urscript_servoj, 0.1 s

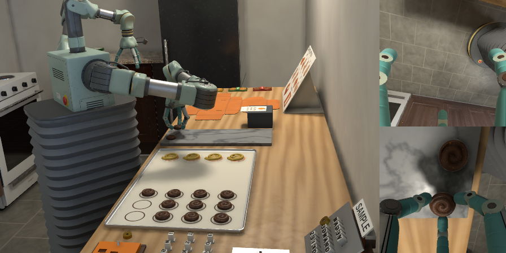R joints 72 35 -77 127 -145 126 118, 382 -124 52, 0 0 -100, -30 95 0, 40, tips 0 -28 147, 24 14 146, -25 14 147. L joints -23 133 12 96 -75 85 -102, 441 443 246, 0 0 -100, 0 -100 0, 142, tips 0 82 147, 71 -41 147, -71 -41 147. Torso joints 366. Base. Camera -541 -1781 651, 49 82 -31, 85 -53 -7
servoj([1.2634, 0.6024, -1.3352, 2.2088, -2.5223, 2.1978, 2.0526]) # right
rq_move(183) # right
set_thumb([0.000, -0.028, 0.147]) # right
set_index([0.024, 0.014, 0.146]) # right
set_middle([-0.025, 0.014, 0.147]) # right
servoj([-0.4057, 2.3280, 0.2025, 1.6681, -1.3121, 1.4849, -1.7800]) # left
rq_move(0) # left
set_thumb([0.000, 0.082, 0.147]) # left
set_index([0.071, -0.041, 0.147]) # left
set_middle([-0.071, -0.041, 0.147]) # left
set_torso([0.366])
set_base([0.000, 0.000, 0.0000])

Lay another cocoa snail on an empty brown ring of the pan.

servoj([1.2907, 0.7639, -1.3098, 2.2274, -2.4504, 2.1633, 1.9058]) # right
rq_move(209) # right
set_thumb([0.000, -0.025, 0.146]) # right
set_index([0.020, 0.012, 0.145]) # right
set_middle([-0.020, 0.012, 0.145]) # right
servoj([-0.4043, 2.3289, 0.2029, 1.6704, -1.3121, 1.4846, -1.7776]) # left
set_base([0.000, 0.000, -0.0001])
